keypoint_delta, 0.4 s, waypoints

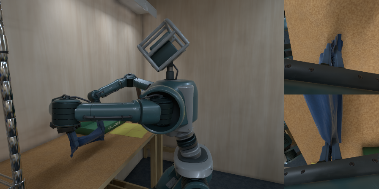R -245 350 968, 22 96 -19, -88 27 39, 4. L -328 350 776, 29 96 -3, -88 28 39, 4. Base. Camera 434, 0 14 99, 100 2 0

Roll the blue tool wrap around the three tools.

R475533512483506506491501503 L474533511492502504485506507 B500500500
